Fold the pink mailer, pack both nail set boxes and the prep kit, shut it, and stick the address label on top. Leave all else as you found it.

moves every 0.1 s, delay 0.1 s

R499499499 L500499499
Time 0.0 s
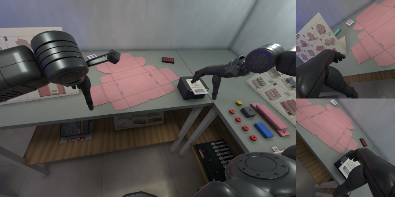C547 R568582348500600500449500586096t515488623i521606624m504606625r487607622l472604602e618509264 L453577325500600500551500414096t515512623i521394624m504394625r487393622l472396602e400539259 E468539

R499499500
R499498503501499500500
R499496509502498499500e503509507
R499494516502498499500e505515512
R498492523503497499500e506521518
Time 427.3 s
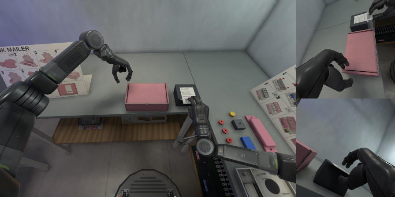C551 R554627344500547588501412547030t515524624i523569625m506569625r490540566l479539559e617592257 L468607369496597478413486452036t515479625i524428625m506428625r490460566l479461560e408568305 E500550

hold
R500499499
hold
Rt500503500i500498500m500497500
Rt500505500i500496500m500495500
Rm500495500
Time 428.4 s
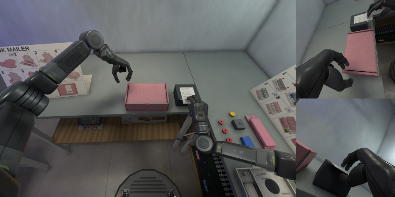C551 R554627346500547588501412547014t515532624i523562625m506559625r490540566l479539559e617592258 L468607369496597478413486452036t515479625i524428625m506428625r490460566l479461560e408568305 E500550

Rt500504500i500496500m500495500
Rt500504500i500496500m500495500
Rt500504500i500495500m500495500
Rt500504500i500495500m500499499
Rt500499500i500495500m500500499
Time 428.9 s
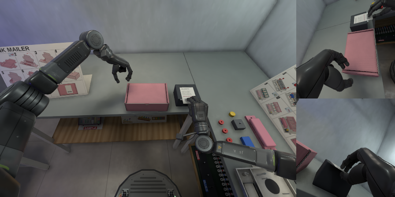C551 R554626346500547588501412547003t515536625i524555625m506554626r490540566l479539559e617592258 L468607369496597478413486452036t515479625i524428625m506428625r490460566l479461560e408568305 E500550

Rt500503499i500499499m500496498
Rt500509497i499497498m499493497r500500499l500500499
Rt501516494i499495497m499491496r500500497l500500497
Rt502517494i498494498m499490496
Rm499489495r500500497
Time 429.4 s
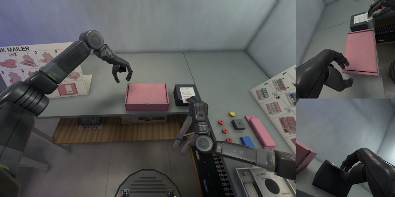C551 R554626346500547588501412547000t515540624i524553625m506554626r490540564l479539557e617592258 L468607369496597478413486452036t515479625i524428625m506428625r490460566l479461560e408568305 E500550

Rt502514495i498493498r500500497l501501498
Ri499493497l501501498
Rt502513495r500500497l500501498
R500499497l500500498
R500491488r500501497l500500498
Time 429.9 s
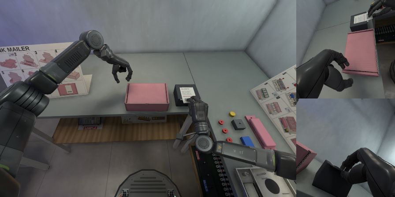C551 R554626346500546589501411546000t515541623i523552625m505553626r490540560l479540554e617592258 L468607369496597478413486452036t515479625i524428625m506428625r490460566l479461560e408568305 E500550

R501480478
R500465473t502514495i499495498m500492496l500501498e516481491
R498453481e515479496
R484457495i499494498r499501499e503492506
R469468506e487510518
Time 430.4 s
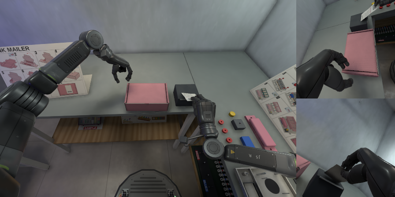C551 R553610337500547588501412547000t516541623i523553625m505551625r490541557l478541551e622585255 L468607369496597478413486452036t515479625i524428625m506428625r490460566l479461560e407568306 E500550

R454481514e471525529
R446492518i498493497m500494497r500502499l500501499e459533534
R443497519500501500500e451533534
R444499518e448527532
R443498518e447521530
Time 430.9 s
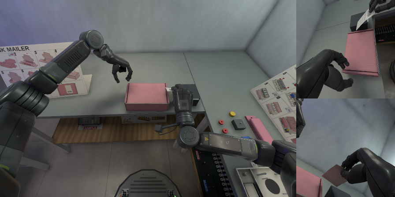C551 R528604346501547588501412547000t516541624i523553625m506551625r490543556l478542551e606598269 L468607369496597478413486452036t515479625i524428625m506428625r490460566l479461560e408568305 E500550

R443499519e445517528
R444498519e444512525
R449498517500500500500e448507520
R468498510
R489499503
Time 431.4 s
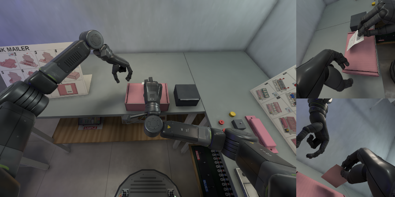C551 R499604357501547588501412547000t516541624i523553625m506551625r490543556l478542550e578606283 L468607368496597478413486452036t515479625i524428625m506428625r490460566l479461560e408568305 E500550

hold
hold
hold
hold
R501499499
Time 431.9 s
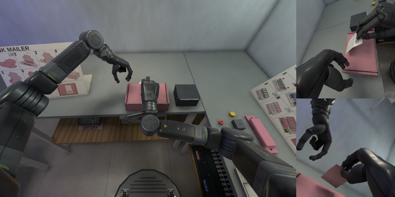C551 R498604357501547588501412547000t516541624i523553625m506551625r490543556l478542550e575606284 L468607369496597478413486452036t515479625i524428625m506428625r490460566l479461560e408568305 E500550

R502499499
hold
hold
hold
R500507498 L509500501
R500516498 L518501502
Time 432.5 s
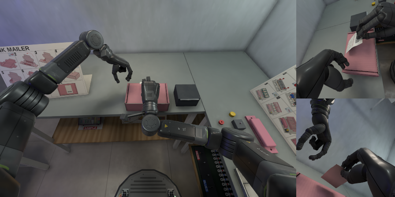C551 R498604357501547588501412547000t516541624i523553625m506551625r490543556l478542550e575606284 L468607368496597478413486452036t515479625i524428625m506428625r490460566l479461560e408568305 E500550

R501519497 L522502502
R501519496 L523501502
R501518494e499504496 L522501502
R500518492 L521501502
R501518492 L521502503
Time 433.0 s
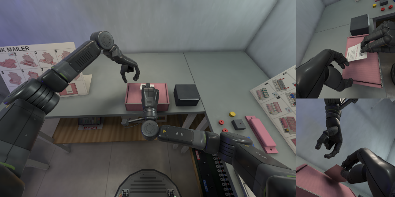C551 R498613356501547588501412547000t516541624i523553625m506551625r490543556l478542550e574609281 L479608370496597477413486452036t515479625i524428625m506428625r490460566l479461560e416569308 E500550

R500516492 L521503503
R500509495 L521510501
R500502497 L520517499
L517521499
L514520499
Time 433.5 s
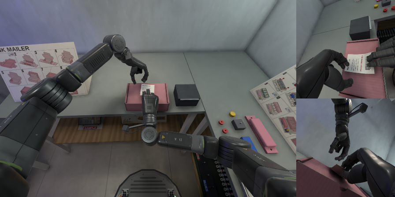C551 R498620353501547588501412547000t516541624i523553625m506551625r490543556l478542550e574611279 L490613371496597478413486452036t515479625i524428625m506428625r490460566l479461560e424571310 E500550

L509517499
L504514499501500500500
L500513499
L499512498
L499509498
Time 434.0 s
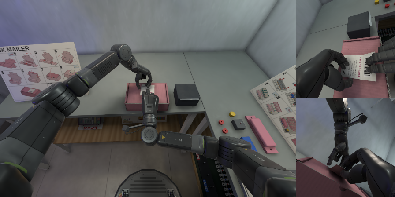C551 R498620353501547588501412547000t516541624i523552625m506551625r490543556l478542550e574611279 L494622371497598478413486452035t515479625i524428625m506429624r490460566l479461560e428575310 E500550

Rt500514494 Lm500497502
hold
Lm500494504
Li499499501
Lm500493505
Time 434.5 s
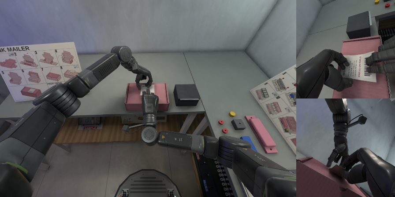C551 R498620353501547588501412547000t515541623i523552624m506552625r490543556l478542550e574611279 L494623372497598479413487452034t515479625i524428625m506432623r490460566l479461560e428575310 E500550

Lm501491504
hold
Lm501490504
Lm500489505
Lm500488505
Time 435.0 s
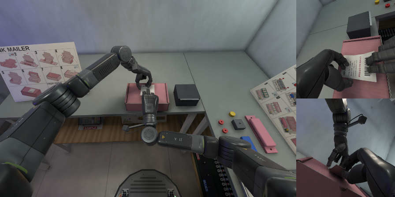C551 R498620353501547588501412547000t515541623i523552624m506552625r490543556l478542550e574611279 L494623372497598479413488452034t515479625i523428626m507431624r490460566l479461560e428575310 E500550

Li501500499
Rt501507498i499497499m500497499 Lm500487504
R499498500t501500500i500499500m500499500 Lm500486504
Rt500499500i500501500m500501500 Lm500485504
R500498500t500499500i500502500m500502500
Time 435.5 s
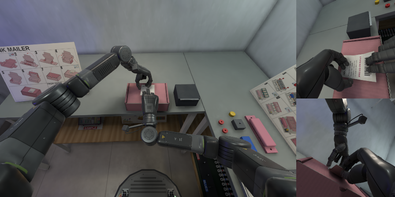C551 R498620353501547588501412547000t515540624i523552625m506552626r490543556l478542550e574611279 L494623372497598480413487452035t515479625i524428625m506431624r490460566l479461560e428575310 E500550

R500498500t500498500i500503500m500503500 Lm500484505
R500498500t500498500i500504500m500503500
R500499493t501490500i500509501m500511500r500498504l500498503 Lm500483505
R500499480t501489500r500499503l500499503 Lm500483504
R500499469t500491499i501506500r500498507l501498505e504506490 Lm500483504
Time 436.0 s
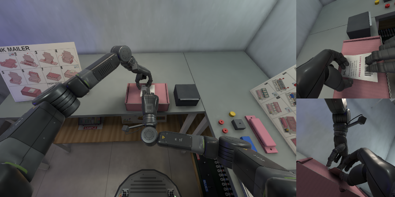C551 R498620352501547588501412547014t516531625i523560625m506560626r490542558l478541552e574611279 L495623371497598479413488452035t515479625i524428625m507430625r490460566l479461560e428575310 E500550

R500500464t499495499r500500504l501499503e504506489 L497508499m499482504
R501506471r500500504l501498503
R500517479r500500502l501499503
R500527488r500500502
R500532496t500501500r500500502l500500502
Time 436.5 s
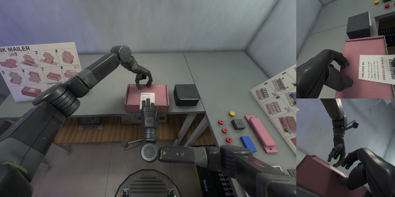C551 R498624337501547588501412547025t515524624i524564625m506565626r490541564l479539558e575615273 L494623372497598480413488452037t515479625i524428625m506427625r490460566l479461560e428575310 E500550

R500527504t500502500r500499501
R500517511i500501501r500499501l500500501e494499504 Lm499486504
R501512514t500503500i499499500m500494498 L499509494
R501505511t501507499i499497499m500493498r500500498l500501498 L499510486m500491503e489504496
Rt501509498i499496499m500496499r500500497l501500497 L499511478m501493503
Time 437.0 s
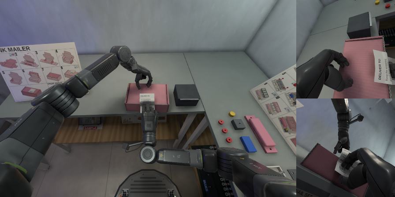C551 R497634339501546589501411546021t515526624i523562625m506562624r490540565l479539559e573616272 L494622371498598481414489451040t515479625i524428625m504421626r490460566l479461560e427576310 E500550

Rt501511498m500497500l501500497 L499511474m501496503
Rt501512497r500500497l501500498 L499511473m501499502
Rt500513497i500496499m500495499r500500497l500501498 L499511474m502502502
Rt500514497l500501498 L499511475m502504501
Rt500515496i499495498m500494498r500500497l500501498 L499510474m502505501
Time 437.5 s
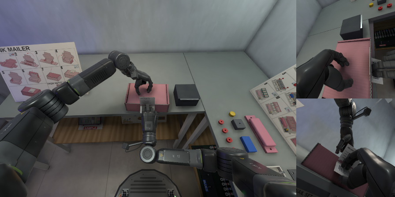C551 R497634339501546589501411546020t515526624i523562625m506562624r490540561l479540555e573616272 L494622360498598482414489451041t515479625i524428625m505419627r490460566l479461560e418578306 E500550

L499510474m502506500
Rt501516496i499494498m500493498r500501498l500501498 L498509475m502505500
L499508480m502504500
Lm501502501
Rr499501498l500501499 L499506496
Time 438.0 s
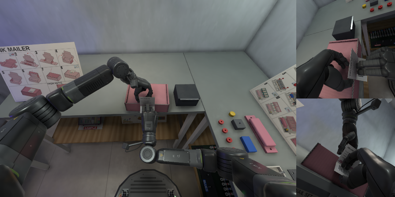C551 R497634339501547589501411547019t515528624i523562625m506562624r490541558l479541552e573616272 L494623350497598480413488451036t515479625i524428625m507429625r490460566l479461560e412581303 E500550

Lm500499501
hold
R501499504 Lm499498501
R501498505
R501497505 Lm499497502
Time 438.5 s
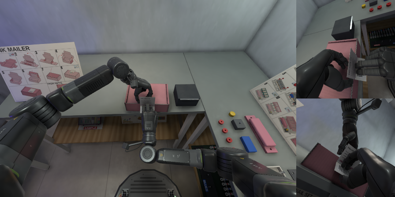C551 R497634340501547588501412547018t515529623i523561625m506562624r490542556l478542551e573616272 L494623349497598480413487452035t515479625i524428625m507429625r490460566l479461560e412581303 E500550

R501496503
R501496503 Lm500496502
R501495503
Lm500496502
Lm500495502
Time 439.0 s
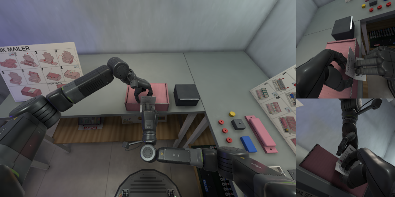C551 R497633340501547588501412547015t516531623i523561624m506561624r490542556l478542551e573616272 L494623349497598479413487452035t515479625i524428625m506429625r490460566l479461560e412581302 E500550

hold
hold
R501497502 Lm501494503
R501497501
R501497500
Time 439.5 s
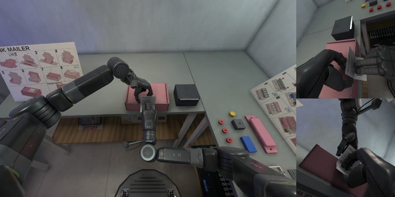C551 R498632340501547588501412547012t515534622i523560624m506560624r490542556l478542551e573616272 L494624349497598479413487452036t515479625i524428625m506429625r490460566l479461560e412581302 E500550

R501497499
R500498498t501506499r500501499 Lm500493503
R500498497
R500498497i499494498m499494497 Lm500492503
R500498498
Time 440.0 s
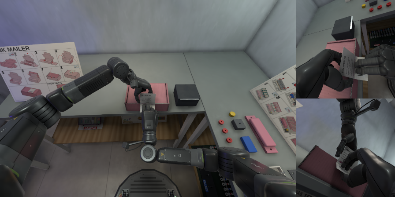C551 R498631339501547588501412547009t515536622i523559624m507560625r490543556l478542551e573616272 L494623349497598479413487452036t515479625i524428625m506429625r490460566l479461560e412581302 E500550

R500499498t501507498i499493498m499492497
R500499497m500492497 Lm500491503
R501499497t501506498i500497500
R501499498t500506498m500497500
R500499499i500497500
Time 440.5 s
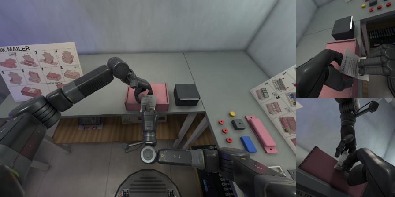C551 R498631338501547588501412547000t516541621i522554623m506553622r490543556l478542551e574616271 L494623349497598479413487452036t515479625i524428625m506429625r490460566l479461560e412581302 E500550

Rt500505499i500496499m500497500 Lm501491503
Rt500506499i500495499m500497499
Rt501507498i499495499m500496499 Lm501490504
Rt500503500i499497500m500498500
Ri499496499m500497499
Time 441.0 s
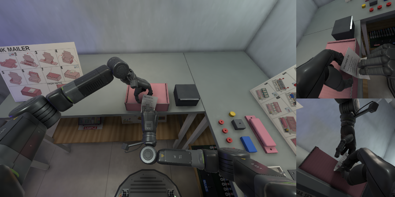C551 R497631338501547588501412547000t516542622i523553624m506552623r490543556l478542551e574616271 L494623349497598479413487452036t515479625i524428625m507429625r490460566l479461560e412581302 E500550

Rt501504499m500497499 Lm500489503
Rt501505498i500495498
Rt501506498
R502500501 Lm500489503
Ri499496499
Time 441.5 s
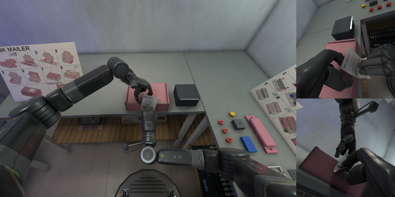C551 R497631338501547588501412547000t516541622i524552624m506551623r490543556l478542551e574616271 L494623349497598479413487452036t515479625i524428625m506428625r490460566l479461560e412581302 E500550

Rm500497499
Lm500488503
hold
Rm499497499 L498497503
Ri499495498 L494482511
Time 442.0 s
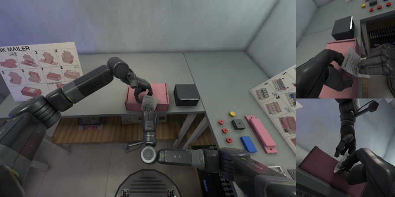C551 R498631338501547588501412547000t516541622i524552625m506551624r490543556l478542551e574616271 L494623349497598479413487452036t515479625i524428625m506428625r490460566l479461560e412581302 E500550

Rt502507498 L486473519
L475474523m500506499e494481506
R500491496m500497498 L467480524500501500500m500510498
R499477491m500496498 L464483524m500509498
R500466492500501500500i498495498e503495505 L465483524500501500500m500505498
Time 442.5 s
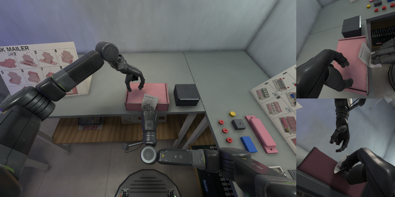C551 R498628337501547588501412547000t516541623i524552624m505551624r490543556l478542551e574616270 L482612360496598478413486453038t515479625i524428625m506425627r490460566l479461560e410573304 E500550

R500463497e501494509 L465483523
R500464505501501500500e499493511 L473487518500501500500
R500467513501502500500e496493513 L488494508
R500471521 L498498501
R501479527
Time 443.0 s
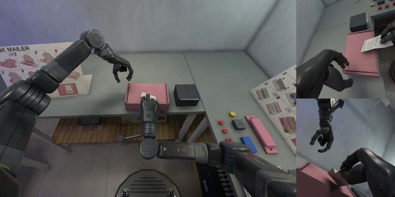C551 R497610340503547588502412547000t516541623i523552624m506550624r490543556l478542551e575613275 L469607369496597478412486454036t515479625i524428625m506428625r490460566l479461560e409568306 E500550

R502486532
R502491534t502508498i499494498e497489516
R501494527e498491513
R501496512t502509496i498493497m500496498e498495506
Rt502508497i498494497m500497498
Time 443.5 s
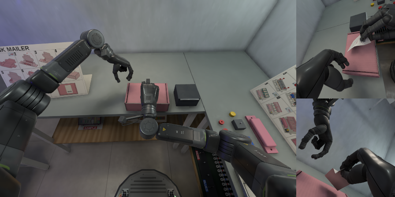C552 R498605355504547588502412547000t516541623i524552625m506550624r490543556l478542551e573608283 L469607369496597478412486454036t515479625i524428625m506428625r490460566l479461560e409568305 E500550

Rt502507498i498494498
Rt502507498m500497499
hold
hold
hold
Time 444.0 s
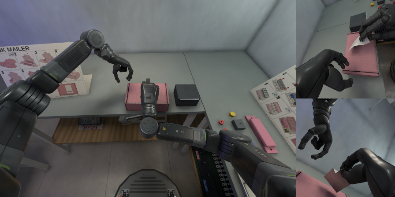C551 R498605355504547588502412547000t516541623i523552625m506550624r490543556l478542551e573608283 L469607369496598478412486454036t515479625i524428625m506428625r490460566l479461560e409568306 E500550

R500499498 L502498499
hold
L501499499
R501499499
R501500500 L501499499
R499503501500497496500 L507500500
